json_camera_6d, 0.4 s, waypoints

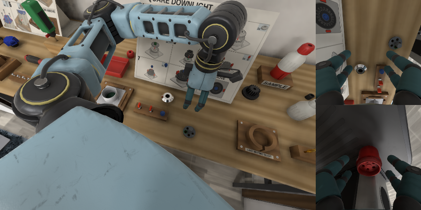R 34 620 694, -27 55 79, 29 83 -47, 76, tips 19 -46 131, 19 46 131, -19 46 131, -19 -46 131. L 117 -30 430, 0 50 87, -26 84 -48, 70, tips 18 43 131, 19 -43 131, -19 -43 131, -19 43 131. Base. Head 43 60. Camera 1214, 0 -50 -87
{"right": {"position": [0.034, 0.620, 0.694], "rotation": [0.919, -0.106, 0.380, 0.292, 0.830, -0.475], "gripper": 0.076, "thumb": [0.019, -0.046, 0.131], "index": [0.019, 0.046, 0.131], "middle": [-0.019, 0.046, 0.131], "ring": [-0.019, -0.046, 0.131]}, "left": {"position": [0.117, -0.030, 0.430], "rotation": [0.965, 0.225, -0.133, -0.261, 0.837, -0.480], "gripper": 0.070, "thumb": [0.018, 0.043, 0.131], "index": [0.019, -0.043, 0.131], "middle": [-0.019, -0.043, 0.131], "ring": [-0.019, 0.043, 0.131]}, "base": [0.000, 0.000, 0.000], "head": [0.749, 1.050]}

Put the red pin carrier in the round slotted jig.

{"right": {"position": [0.025, 0.635, 0.715], "rotation": [0.919, -0.107, 0.378, 0.292, 0.830, -0.474], "gripper": 0.076, "thumb": [0.019, -0.046, 0.131], "index": [0.019, 0.046, 0.131], "middle": [-0.019, 0.046, 0.131], "ring": [-0.019, -0.046, 0.131]}, "left": {"position": [0.117, -0.030, 0.430], "rotation": [0.965, 0.225, -0.132, -0.261, 0.837, -0.480], "gripper": 0.070, "thumb": [0.018, 0.044, 0.131], "index": [0.019, -0.043, 0.131], "middle": [-0.019, -0.043, 0.131], "ring": [-0.019, 0.043, 0.131]}, "base": [0.000, 0.000, 0.000], "head": [0.748, 1.050]}
